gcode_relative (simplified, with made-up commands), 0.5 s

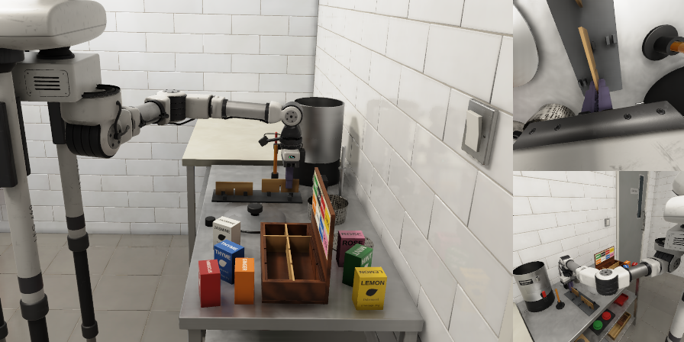R 735 314 47, 0 0 -100, 0 100 0, 3. Base. Camera 590 -1136 607, 3 94 -34, 100 -2 2

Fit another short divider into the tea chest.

G91 G1 X-27.9 Y-59.0 Z47.5 A0.2 B-0.3 C-20.4 S0.1
